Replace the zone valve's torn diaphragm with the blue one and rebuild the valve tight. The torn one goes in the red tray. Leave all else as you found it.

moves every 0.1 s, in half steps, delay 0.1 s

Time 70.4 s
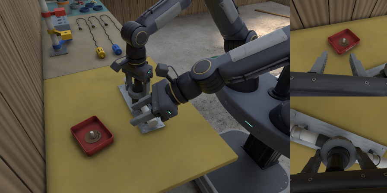C541 R491622394500600500424500565074e551535437 L489604346418557500500500600050e602528337

R502498500500506500520
hold
hold
hold
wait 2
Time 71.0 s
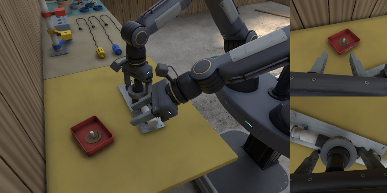C541 R491622394500600500426500567094e551535437 L489604347418557500500500600050e602528337

R502496500
R502480502
R502458504
R500430510
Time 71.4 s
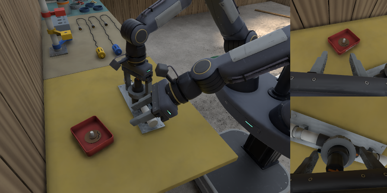C541 R491620395500600500426500567094e551535437 L489604346418557500500500600050e602528337

R498412520
R495408540494504506500
R491416556486510514500
R485436570473518529500
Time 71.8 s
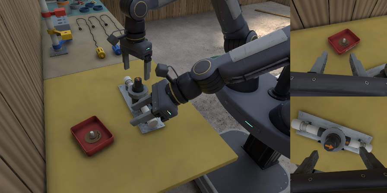C541 R490601401496600497428500569094e557530442 L489604346418557500500500600050e602528337

R480452578459528545500
R478470576455532557500
R477484568457532559500
R477494564463530559500
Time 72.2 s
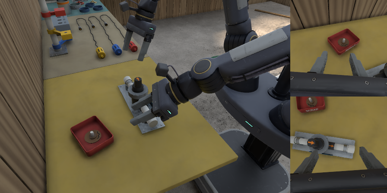C541 R485592417460588473443500582094e574522463 L489604347418557500500500600050e602528337

R481496554471526555500
R489498540479520542500
R495498526485514528500
R496498512494508514500
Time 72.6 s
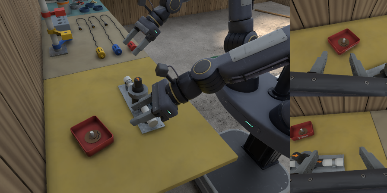C541 R482592428428561467459500591094e588520474 L489604347418557500500500600050e602528337

hold
R502498498500500502500
hold
hold
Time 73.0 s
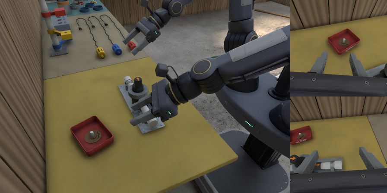C541 R481592429425557468461500592094e589520474 L489604347418557500500500600050e602528337

hold
hold
hold
hold
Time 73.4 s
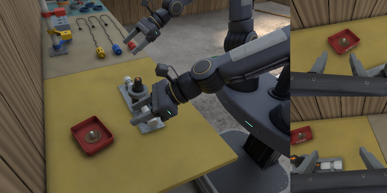C541 R481592429425557468461500592094e589520474 L489604347418557500500500600050e602528337

hold
hold
hold
hold
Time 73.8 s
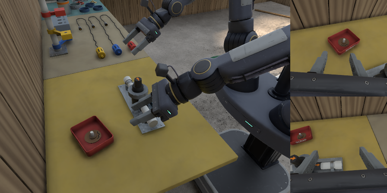C541 R481592429425557468461500592094e589520474 L489604347418557500500500600050e602528337

done
